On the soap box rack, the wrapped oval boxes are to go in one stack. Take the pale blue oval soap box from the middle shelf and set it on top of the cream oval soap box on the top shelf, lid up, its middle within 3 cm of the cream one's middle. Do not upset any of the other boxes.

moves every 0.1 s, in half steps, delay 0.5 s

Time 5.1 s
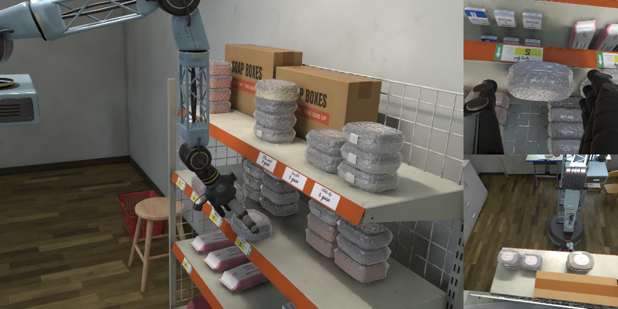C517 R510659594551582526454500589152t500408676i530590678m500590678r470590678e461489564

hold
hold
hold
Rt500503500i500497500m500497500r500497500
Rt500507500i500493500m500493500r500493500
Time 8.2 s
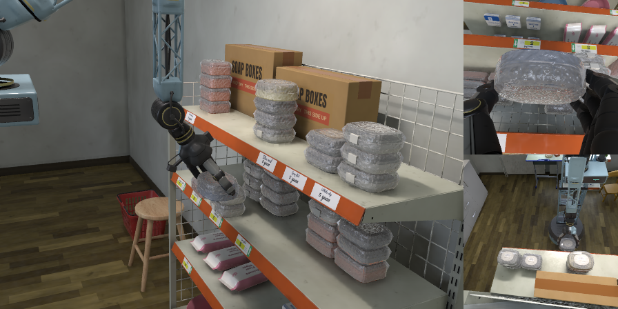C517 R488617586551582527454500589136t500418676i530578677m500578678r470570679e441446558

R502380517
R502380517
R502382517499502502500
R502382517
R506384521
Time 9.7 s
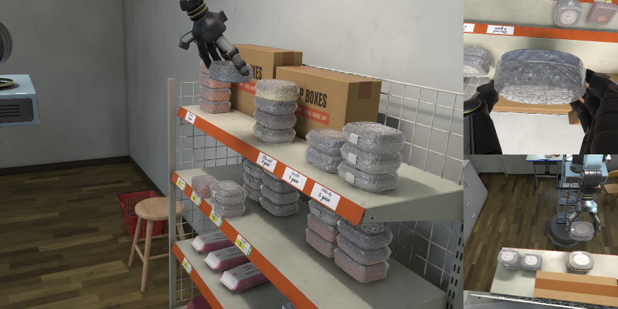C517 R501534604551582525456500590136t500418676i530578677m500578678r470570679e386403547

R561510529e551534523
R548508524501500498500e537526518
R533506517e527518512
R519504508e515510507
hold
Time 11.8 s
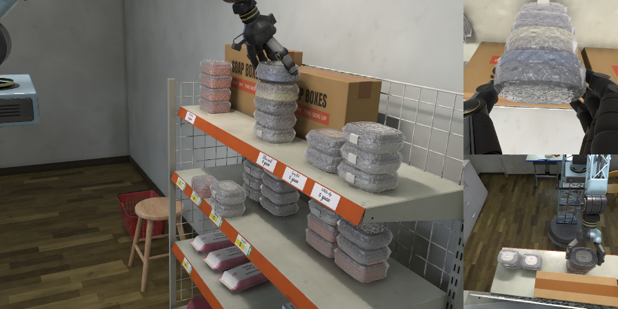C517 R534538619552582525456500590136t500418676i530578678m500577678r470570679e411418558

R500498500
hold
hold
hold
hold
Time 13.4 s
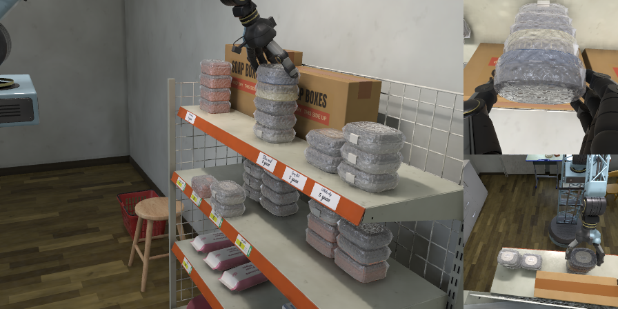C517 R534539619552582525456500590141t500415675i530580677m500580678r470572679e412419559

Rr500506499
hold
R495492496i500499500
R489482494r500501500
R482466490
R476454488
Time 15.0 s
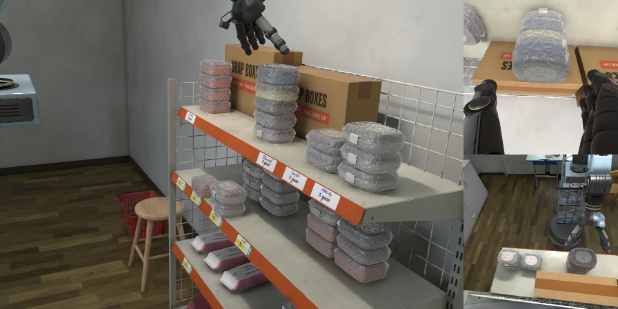C517 R523519614552582525456500590152t500407676i530590678m500591678r470591678e395408551

hold
hold
hold
hold
hold
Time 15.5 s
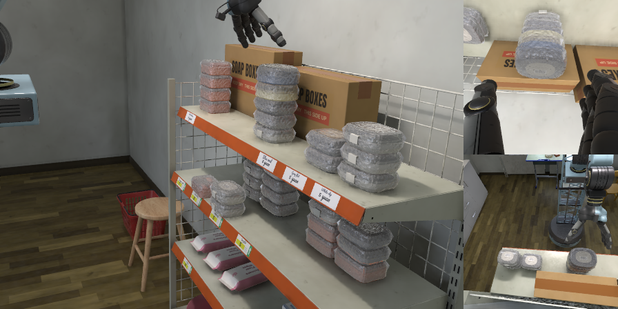C517 R522516613552582525456500590152t500407676i530590678m500591678r470591678e393407550

hold
hold
hold
hold
hold
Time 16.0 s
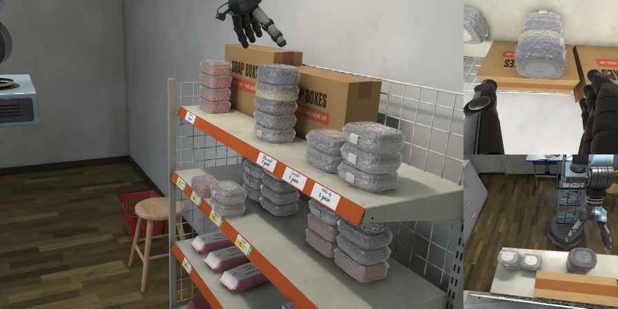C517 R522516613552582525456500590152t500407676i530590678m500591678r470591678e393407550

hold
hold
hold
hold
hold
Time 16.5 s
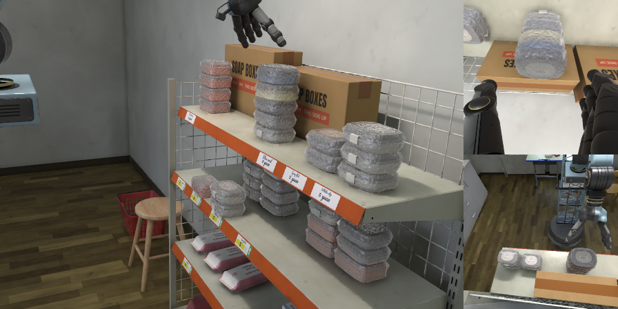C517 R522516613552582525456500590152t500407676i530590678m500591678r470591678e393407550

done
